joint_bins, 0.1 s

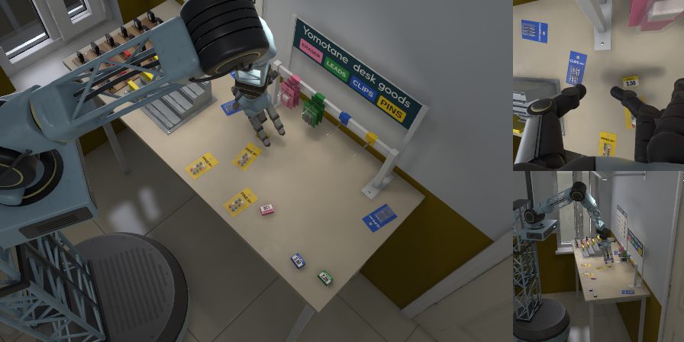R joints 17 57 34 113 -54 12 127, 671 198 943, 12 32 -94, 32 -91 -27, 43, tips 0 -34 176, 30 125 157, 0 32 179, -30 124 158. Torso joints 705. Base. Camera 303 -620 2087, 23 45 -86, 92 -39 4

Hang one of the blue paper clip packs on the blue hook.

116 129 124 122 134 139 135 73 128 128 128 128 128 128 128 128 128 128 128 128 128 128 128 128
